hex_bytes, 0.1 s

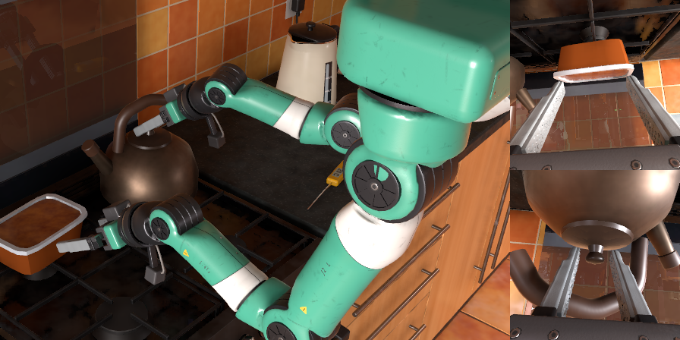R -158 753 1380, -61 63 48, -62 0 -79, 39. L -230 801 1077, -66 54 52, -62 0 -79, 80. Base. Camera 920, 4 52 85, 100 -7 0

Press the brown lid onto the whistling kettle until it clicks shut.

82D7FE7897FC78D805848800800800800800800000800800800
